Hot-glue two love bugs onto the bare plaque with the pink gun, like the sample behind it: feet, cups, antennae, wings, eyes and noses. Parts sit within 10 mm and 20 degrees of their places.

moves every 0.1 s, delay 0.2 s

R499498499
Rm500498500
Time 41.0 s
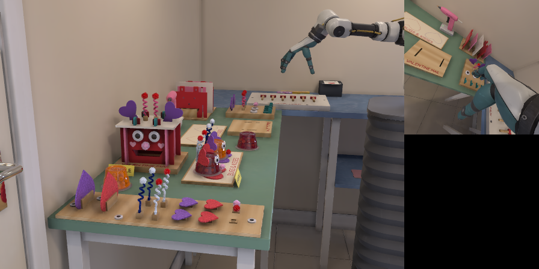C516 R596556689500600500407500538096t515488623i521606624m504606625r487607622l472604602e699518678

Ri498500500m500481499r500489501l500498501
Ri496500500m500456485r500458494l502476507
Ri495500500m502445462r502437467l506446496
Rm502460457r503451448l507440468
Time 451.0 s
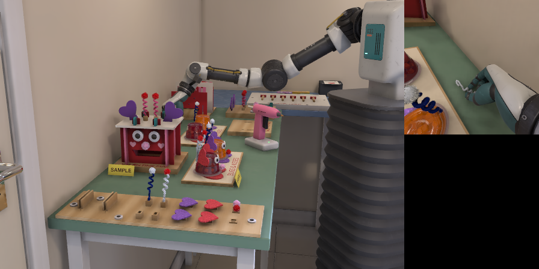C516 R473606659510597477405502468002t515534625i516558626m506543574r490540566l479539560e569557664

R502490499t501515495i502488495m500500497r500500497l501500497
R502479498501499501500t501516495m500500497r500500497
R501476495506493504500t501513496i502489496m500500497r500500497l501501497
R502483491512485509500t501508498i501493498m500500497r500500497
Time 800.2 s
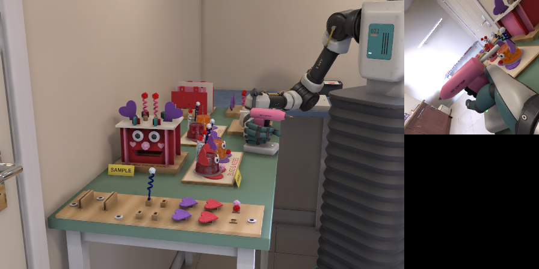C516 R554591576564507423423497436001t506520623i520534606m505537602r492523573l482526588e603580681

R486468509505502501500
R472468517509503502500t493498499
R460466524513504503500t489496498
R452461530518505504500t486496497
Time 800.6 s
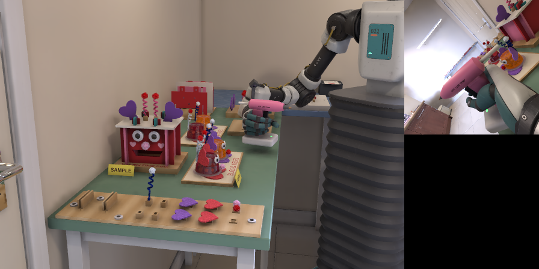C516 R552582578563509423423499437000t508524623i519533602m505537602r492523573l482526588e598576687

R451458533521505503500t490498497
R453460537525504502500t497500499
R456466542529503501500t502500500
R457475549533504502500
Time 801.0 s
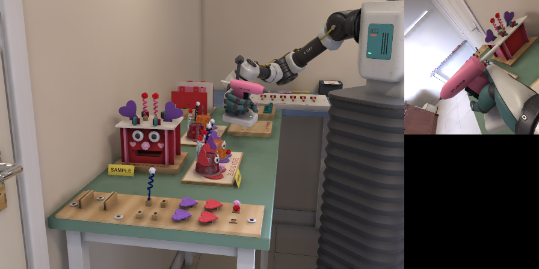C516 R535570589558528423419508442001t494519620i519533602m505537602r492523573l481525588e582553700

R458485553534505503500
R459494554532506506500
R458499554530507508500
R456502552527508510500
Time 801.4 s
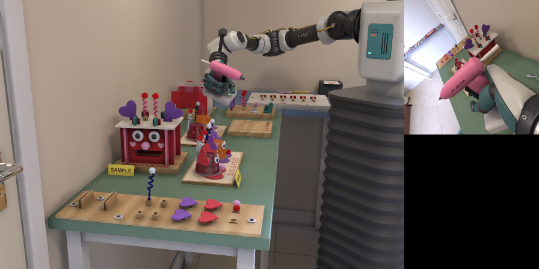C516 R516561610552561440415529456001t496519620i519533602m505537602r492523573l481526588e572528704

R454504549524509512500
R450508544521511514500
R447513540519511515500
R448523531514510513500
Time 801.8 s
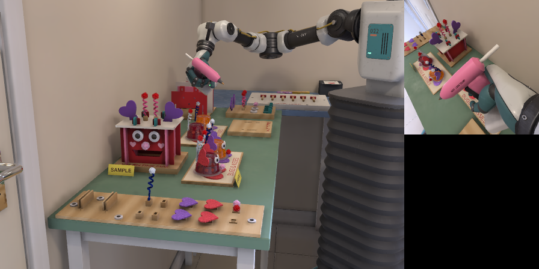C516 R500562628539581457408530473001t496519620i519533602m505537602r492523573l482526588e570533701

R452537521509506510500
R460551509504503506500
R470560500500499503500
R481556494498497501500
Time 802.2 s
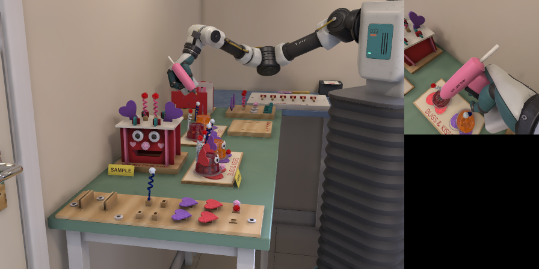C516 R477573642518593469402516491001t496519620i519533602m505537602r492523573l482526588e565551683

R491545493498497500500
R497527494
R501513496500499501500
hold
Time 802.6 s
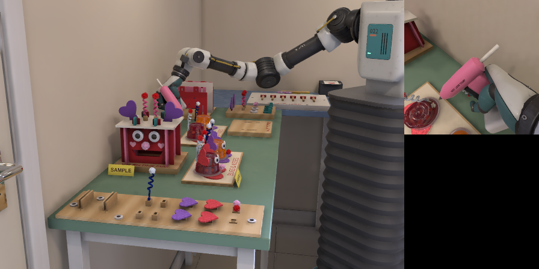C516 R469592641519593467402516488001t496519620i519533602m505537602r492523573l482526588e564557672

hold
hold
hold
hold
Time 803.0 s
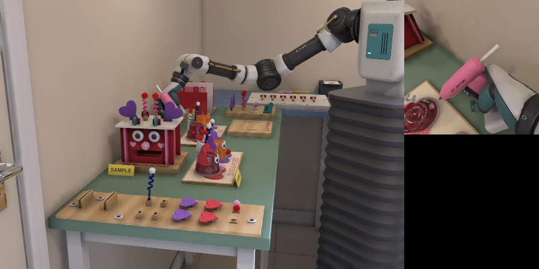C516 R469595640518593467402515488001t496519620i519533602m505537602r492523573l482526588e564557672

R502496500
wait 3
Rt498500500i500498495m501498494
Rt495500499
Rt493500498i500499495
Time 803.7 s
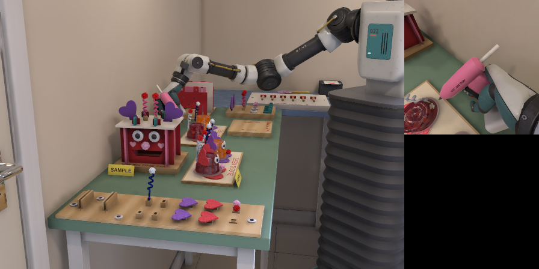C516 R469594640518593467402515488001t496519620i519533602m505537602r492523573l482526588e564557672

Rt494500498i500499496
Ri501499495m500499499
Ri501499494m499498497
hold
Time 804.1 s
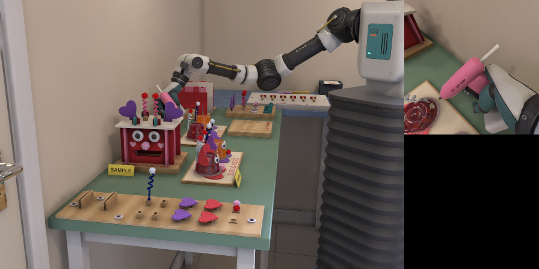C516 R469594640518593467402515488000t489519619i519532597m506535597r492523573l482525588e564557672

hold
hold
R507500497
R511503495501500501500
R513504494501499502500
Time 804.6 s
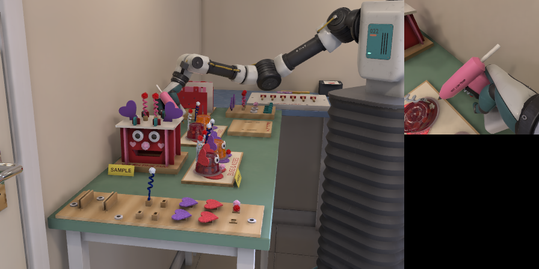C516 R469594640518593467402515488000t488518618i520532594m505534595r492523573l482525588e564557672

R511502495
R509500496
R507499497
hold
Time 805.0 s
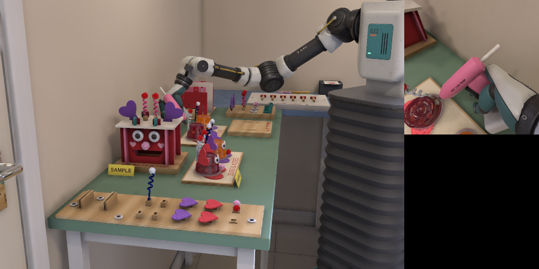C516 R473596638517593468402513487000t488518618i520532594m505534595r492523573l482525588e568560676

hold
hold
Rt496500498i499497492m501495489
Rt494500498
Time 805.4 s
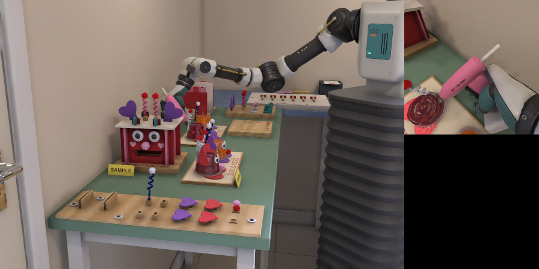C516 R474597638517593468402513487000t488518618i520532594m505534595r492523573l482525588e568560676

Rt494500497
Rt497501498i499499496
Rt501502500
Rt500501500i500499497l502498497
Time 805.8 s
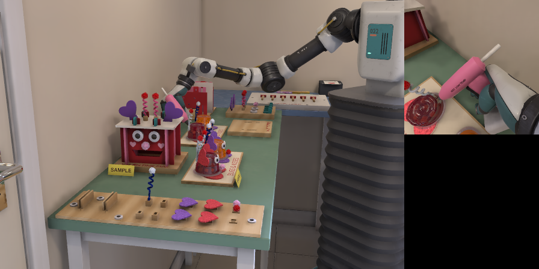C516 R474597638517593468402514487000t482519616i519531591m506533591r492523573l482525587e568560676

Rt499500499l502498496
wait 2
Rt497500498i500499493m500497490
Rt495500497m500496489
Rt495500497
hold
Rt500500499
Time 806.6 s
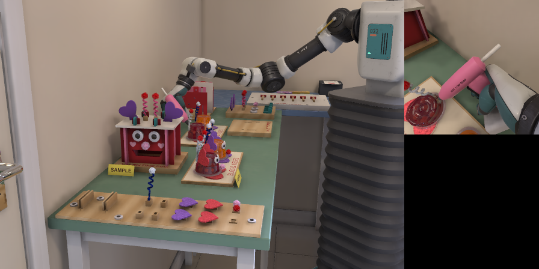C516 R474597638517593468402514487000t477519612i519532588m505532589r492523572l481524585e568560676

Rt502500501
Rt503500501
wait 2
R503496502
R506494505
R506493507
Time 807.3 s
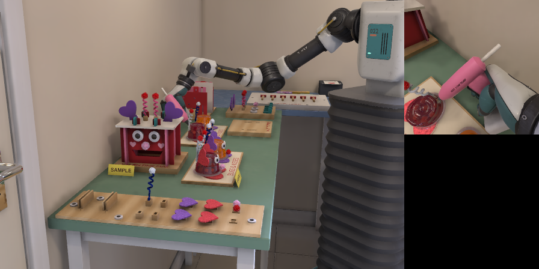C516 R474597638517593468402513487000t479519612i519532588m505532589r492523572l481524585e568560676

R505494505
R502499502
R500505499
R498507499
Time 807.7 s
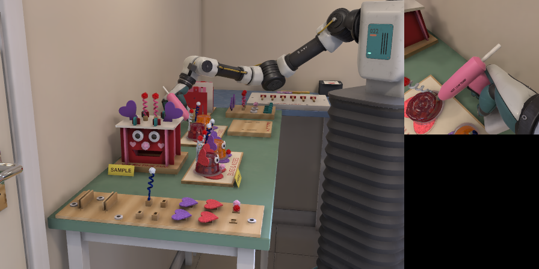C516 R475596640517593468402513487000t479518612i519531588m505532589r492523572l481524585e569559680

hold
hold
R502497500
hold
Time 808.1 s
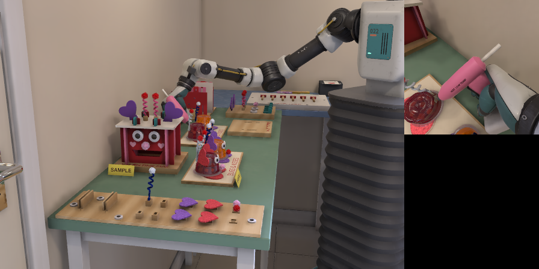C516 R475598640517593468402514487000t479518612i519531588m505532589r492523572l481524585e569560678

Rt498500499i500501506m500502508
Rt496500497m500505510
Rt495501496i500502506m500508512
Rt495501497i500501505m500507510
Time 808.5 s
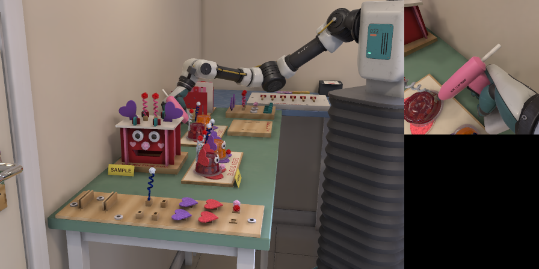C516 R475598640517593468402513487000t478518612i519532590m505532591r492523572l481524585e569560678

Ri500499503m500500505
Ri500498503m500496501
Ri500499502m500496498
hold
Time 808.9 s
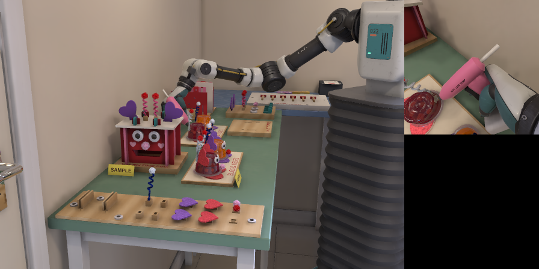C516 R475598640517593468402514487002t473519608i519534599m505540605r492523573l481524586e569560678

hold
hold
R493490504
R489479507
R501452500498498501500
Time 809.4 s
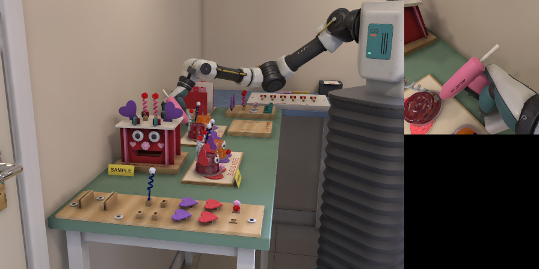C516 R475598640517593468402514487000t473519608i519533601m505536603r492523573l481524586e569560678

R522428488496496501500
R545418472493492502500
R562425455490489501500
R576447439485485497500
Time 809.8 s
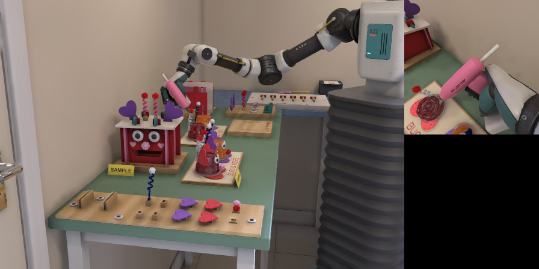C516 R479576637517592464402511482000t473519608i519533601m505536603r492523573l481524586e568550688

R586475424478482492500
R590501417471480487500
R582519425467483486500
R568527438466487487500
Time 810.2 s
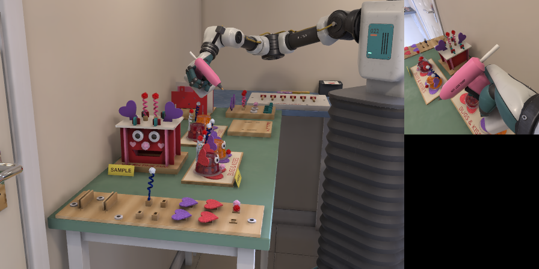C516 R510564611532579448409510459000t473519608i519533601m505536603r492523573l481524586e573532704

R560533448466490488500
R558537453466493488500
R558540456467496488500
R553541459471499489500
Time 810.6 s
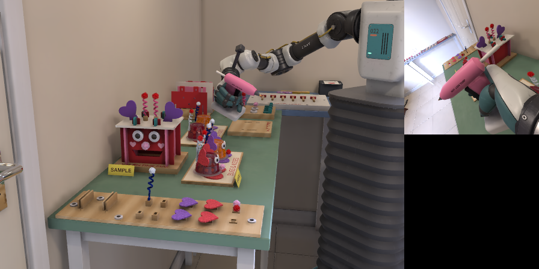C516 R532573591550549429417503444000t473519608i519533601m505536603r492523573l481524586e580548701

R547541461476500490500
R532534472485500493500
R516524485
R505513496
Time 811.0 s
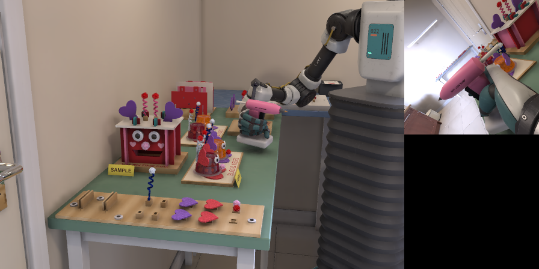C516 R552588575557511418418494443000t473519608i519533601m505536603r492523573l481524586e604581682

R501505500
Rm500499500
Rt497499498i500500499
hold
